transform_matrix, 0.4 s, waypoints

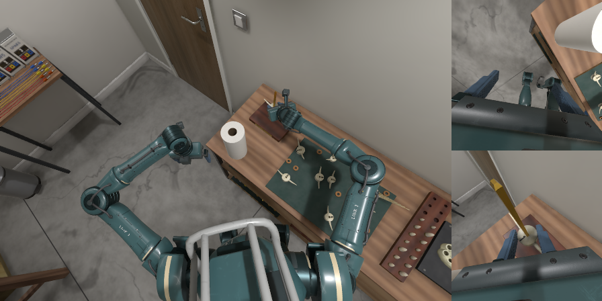R 706 -116 152, 71 23 -66, 31 -95 -1, 39. L 418 214 252, 0 0 -100, 0 -100 0, 110. Base. Camera 146 -31 1032, 36 14 -92, 3 -99 -14
right matrix: 0.633 0.305 0.712 0.706 0.198 -0.952 0.232 -0.116 0.748 -0.006 -0.663 0.152; gripper: 0.039
left matrix: 1.000 0.000 0.000 0.418 0.000 -1.000 -0.001 0.214 0.000 0.001 -1.000 0.252; gripper: 0.110
base: 0.000 0.000 0.000

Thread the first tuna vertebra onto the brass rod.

right matrix: 0.637 0.305 0.708 0.706 0.194 -0.952 0.235 -0.115 0.746 -0.012 -0.666 0.069; gripper: 0.034
left matrix: 1.000 0.000 0.000 0.418 0.000 -1.000 0.000 0.214 0.000 0.000 -1.000 0.252
